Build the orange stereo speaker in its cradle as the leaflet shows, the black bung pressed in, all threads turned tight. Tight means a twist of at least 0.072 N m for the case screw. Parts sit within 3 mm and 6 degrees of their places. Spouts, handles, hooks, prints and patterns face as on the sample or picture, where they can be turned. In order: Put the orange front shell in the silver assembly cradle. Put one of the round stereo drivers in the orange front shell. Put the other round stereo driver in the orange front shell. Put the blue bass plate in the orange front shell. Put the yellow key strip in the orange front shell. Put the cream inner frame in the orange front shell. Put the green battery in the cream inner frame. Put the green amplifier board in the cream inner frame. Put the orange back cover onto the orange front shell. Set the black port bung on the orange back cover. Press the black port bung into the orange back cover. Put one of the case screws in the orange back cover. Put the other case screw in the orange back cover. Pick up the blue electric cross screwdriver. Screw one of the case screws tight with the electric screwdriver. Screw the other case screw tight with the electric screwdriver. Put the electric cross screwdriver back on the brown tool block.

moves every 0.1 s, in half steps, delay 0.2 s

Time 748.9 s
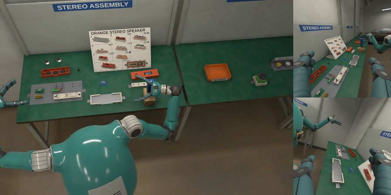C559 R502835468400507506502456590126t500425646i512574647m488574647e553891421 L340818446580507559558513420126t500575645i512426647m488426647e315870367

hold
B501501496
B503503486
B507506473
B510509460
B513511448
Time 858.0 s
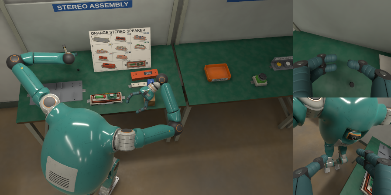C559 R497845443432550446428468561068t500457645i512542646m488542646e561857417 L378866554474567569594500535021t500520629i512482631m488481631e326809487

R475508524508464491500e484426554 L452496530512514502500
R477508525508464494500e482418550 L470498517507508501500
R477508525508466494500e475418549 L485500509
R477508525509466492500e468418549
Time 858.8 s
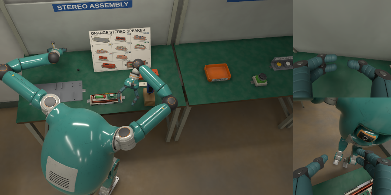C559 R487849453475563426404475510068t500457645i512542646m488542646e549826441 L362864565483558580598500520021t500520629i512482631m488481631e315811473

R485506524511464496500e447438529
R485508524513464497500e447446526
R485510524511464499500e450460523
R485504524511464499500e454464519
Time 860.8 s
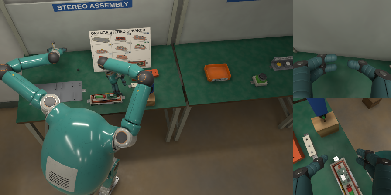C559 R480858482544588482476493403068t500457645i512542646m488542646e514789453 L362864565483558580598500520021t500520629i512482631m488481631e315811473

R511508527505464509500
R513510529505466509500
R521512538505472507500e525508492
R529514550503478505500e521514497
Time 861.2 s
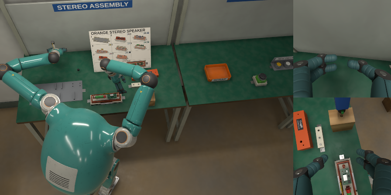C559 R482860488541591498503496400068t500457645i512542646m488542646e520791451 L362864565484558580598500520021t500520629i512482631m488481631e315811473

R540518564502486504500e516522503
R550522575503494503500e512532510
R558524581e507540516
R561522584500498500500
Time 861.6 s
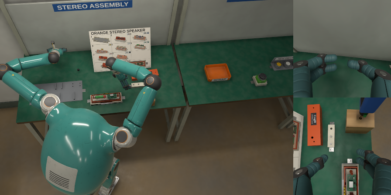C559 R488863499536593507521499402068t500457645i512542646m488542646e524794451 L362864565483558580598500520021t500520629i512482631m488481631e315811473

R565522582
R566520580501500498500
R564520576
R559522570
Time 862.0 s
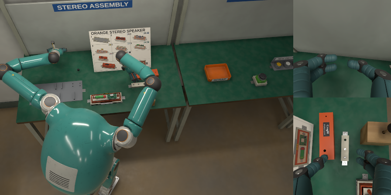C559 R500868518536593508522500402068t500457645i512542646m488542646e524803455 L362864565483558580598500520021t500520629i512482631m488481631e315811473

R548528555
R534534538
R518534522e487520510
R506532508
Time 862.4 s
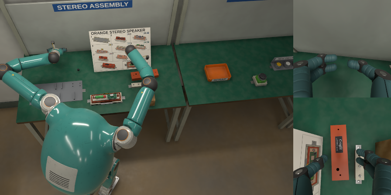C559 R513874533536593508521500402068t500457645i512542646m488542646e520812460 L362864565483558580598500520021t500520629i512482631m488481631e315811473

R500524503
R498516499
R500506500
R500502500
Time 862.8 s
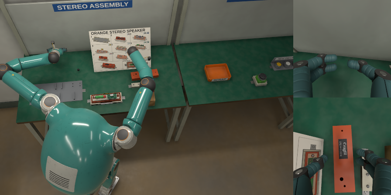C559 R516880536536593508522500402068t500457645i512542646m488542646e518816461 L362864565483558580598500520021t500520629i512482631m488481631e315811473

hold
hold
R498502499
R497506497
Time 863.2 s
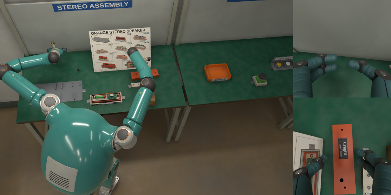C559 R516881536536593508522500402068t500457645i512542646m488542646e518816461 L362864565483558580598500520021t500520629i512482631m488481631e315811473

R495514496
R495522496
R498528499
R500530500
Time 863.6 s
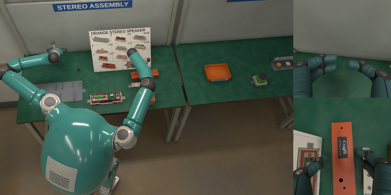C559 R515884535536593508522500402068t500457645i512542646m488542646e519817461 L362864565483558580598500520021t500520629i512482631m488481631e315811473

R500522500
R500512500
hold
hold
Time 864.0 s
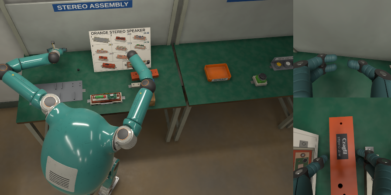C559 R515889535536593508522500402068t500457645i512542646m488542646e519820462 L362864565483558580598500520021t500520629i512482631m488481631e315811473

Rt500504500i500496500m500496500
Rt500505500i500495500m500495500
Rt500505500i500495500m500495500
Rt500505500i500495500m500495500
Rt500505500i500495500m500495500
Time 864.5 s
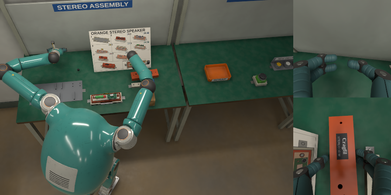C559 R515889535536593508522500402062t500460645i512539646m488539646e519820462 L362864565483558580598500520021t500520629i512482631m488481631e315811473

Rt500505500i500495500m500495500
Ri500497500m500497500
Rt500513498i500491499m500491499
Rt500521495i500485497m500485497
Rt500522493i500483496m500483496
Rt500523494i500481496m500481496
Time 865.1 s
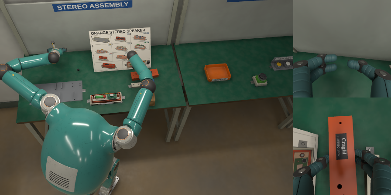C559 R515889535536593508522500402053t500465646i512535647m488535647e519820462 L362864565483558580598500520021t500520629i512482631m488481631e315811473

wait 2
R500494500
R498486499
R492470494
R482458488
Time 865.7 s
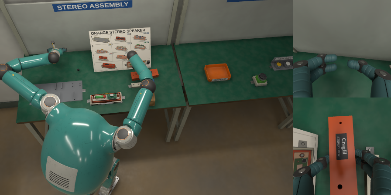C559 R515889535536593508522500402052t500466645i512535647m488535647e519820462 L362864565483558580598500520021t500520629i512482631m488481631e315811473

R466448475e507456488 Le498500499
R454448465e507450485
R445456457499504502500
R443472456499510502500 L502500501502500501500
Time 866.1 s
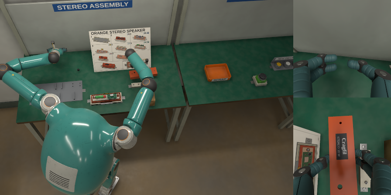C559 R511880532536593509522501402052t500466645i512535647m488535647e520814460 L362864565483558580598500520021t500520629i512482631m488481631e315811473

R449488461500518500500
R459496471500526500500 L500500500
R470500480500532500500
R477500484500536500500e475498508
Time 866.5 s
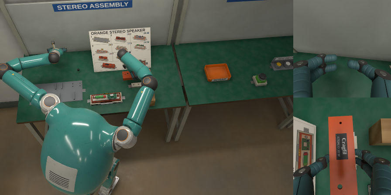C559 R499874523536593506514501401052t500466645i512535647m488535647e520807459 L362864565483557580598500520021t500520629i512482631m488481631e315810473

R480500486499536502500
R480498486500538500500
R480498486500538500500
R480502486500538500500
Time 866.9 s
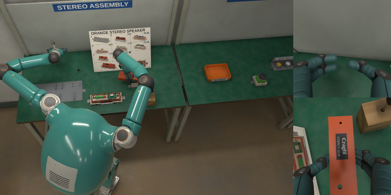C559 R494874518536593496488500401052t500466645i512535647m488535647e515808460 L362864565483557580598500520021t500520629i512482631m488481631e315811473

R480502486500536500500
R483500486500536500500
R481500485500538500500e486500504
R480500486500538500500e485502506
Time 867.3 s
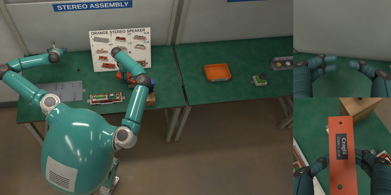C559 R489874515534593486461501408052t500466645i512535647m488535647e511809462 L362864565483557580598500520021t500520629i512482631m488481631e315811473

R480498486500538500500e490502502
R481500485500538500500e495506503
R482498488500536500500e494500501
R481502485499536502500
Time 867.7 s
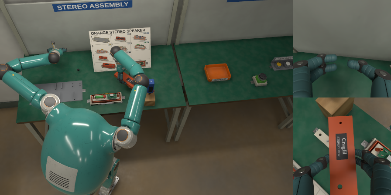C559 R485874511528593477436500423052t500466645i512535647m488535647e509810463 L362864565483557580598500520021t500520629i512482631m488481631e315811473

R481500485500538500500
R483502486500538500500
R482500488500536500500
R481498485500538500500
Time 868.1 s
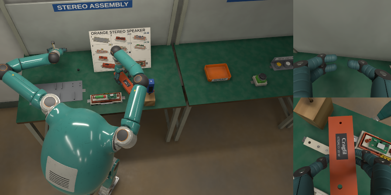C559 R481874508521593469417500445052t500466645i512535647m488535647e508811463 L362864565483557580598500520021t500520629i512482631m488481631e315811473

R481498485500538500500
R483500486499538502500e512496495
R481502485499536502500e512494495
R481500485500536500500e516494493
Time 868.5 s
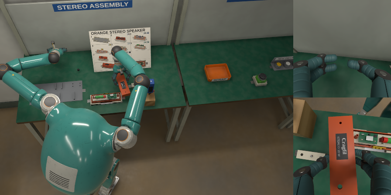C559 R477874505511593465404500471052t500466645i512535647m488535647e510811463 L362864565483557580598500520021t500520629i512482631m488481631e315811473

R481500485500538500500e519496492
R483498486500538500500e522494489
R483500486500538500500e520494491
R481500485500538500500e522492489
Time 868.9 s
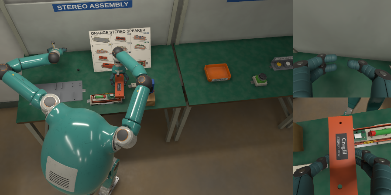C559 R472874501500593463400500499052t500466645i512535647m488535647e513810462 L362864565483557580598500520021t500520629i512482631m488481631e315811473

R481500485500538500500e522492489
R481500485500536500500e521488487
R481500485500536503500
R483500483500538503500
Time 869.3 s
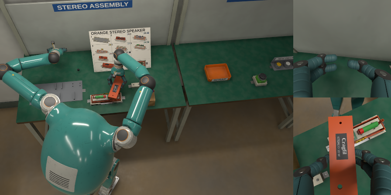C559 R468874498490593464404500528052t500466645i512535647m488535647e518808459 L362864565483557580598500520021t500520629i512482631m488481631e315811473

R483500483500538500500
R481498485500538500500
R481498485500538500500e518482484
R481500485500538500500e516480484
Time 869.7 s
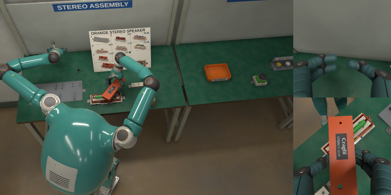C559 R464874494479593469416499554052t500466645i512535647m488535647e523806457 L362864565483557580598500520021t500520629i512482631m488481631e315811473

R483500483500538500500e514482486
R483500483500536500500e517482483
R481500485500536500500e514480483
R480500483502538501500e511478483
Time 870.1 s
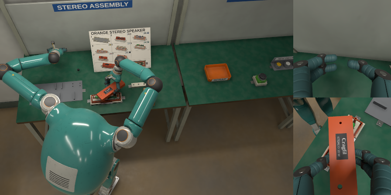C559 R460874491471593476435500576052t500466645i512535647m488535647e527802453 L362864565483557580598500520021t500520629i512482631m488481631e315811473

R481498485502538501500e510476482
R483500483499536502500e506476484
R481502485499534502500
R483504486500532500500
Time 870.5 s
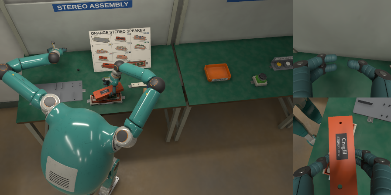C559 R455874487465593485459499591052t500466645i512535647m488535647e530797449 L362864565483557580598500520021t500520629i512482631m488481631e315811473

R488510490500524500500
R492516494500516500500
R497516497500508500500
R498512499
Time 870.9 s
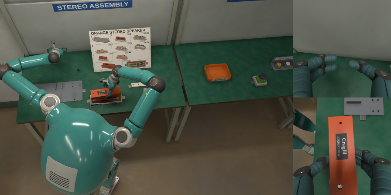C559 R452875484462592493481499598052t500466645i512535647m488535647e530793447 L362864565483557580598500520021t500520629i512482631m488481631e315811473

hold
hold
hold
R501500498
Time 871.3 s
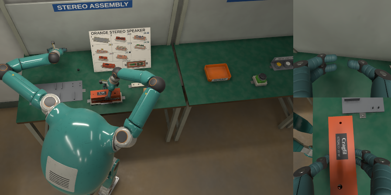C559 R451878484462592494484500599052t500466645i512535647m488535647e529793448 L362864565483557580598500520021t500520629i512482631m488481631e315811473

R500502497501502498500
R500506497
R500510497502502501500
R500514497
R501514498
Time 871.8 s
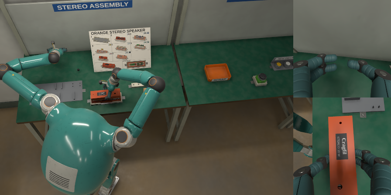C559 R451878483463593495485499599052t500466645i512535647m488535647e529793448 L362864565483557580598500520021t500520629i512482631m488481631e315811473

R501512498
R500508497
R500508497
R501510498
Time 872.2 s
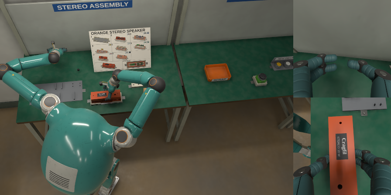C559 R451881483462592496486498599052t500466645i512535647m488535647e529794448 L362864565483557580598500520021t500520629i512482631m488481631e315811473

R500508500
R500506500
hold
R500504500
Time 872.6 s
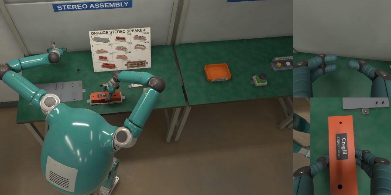C559 R451883483462592496486499599052t500466645i512535647m488535647e529795449 L362864565483557580598500520021t500520629i512482631m488481631e315811473

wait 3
R500500500
R500496500
R500490500
R500484500e497486495
R500486500
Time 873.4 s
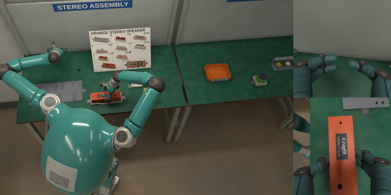C559 R451882482462592496486499599052t500466645i512535647m488535647e529795448 L362864565483557580598500520021t500520629i512482631m488481631e315811473

R500490500
hold
hold
hold
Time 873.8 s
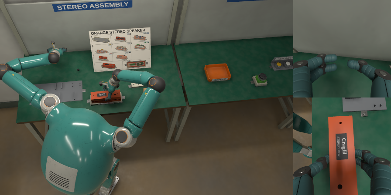C559 R451880482462592496486499599052t500466645i512535647m488535647e529793447 L362864565483557580598500520021t500520629i512482631m488481631e315811473

R499500502
hold
R499504502
R499506502
R500508500
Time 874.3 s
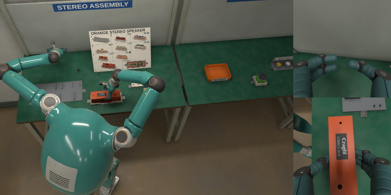C559 R451880483462592496486499599052t500466645i512535647m488535647e529793448 L362864565483557580598500520021t500520629i512482631m488481631e315811473

R501508498
R500510497
R500510497
R500508500
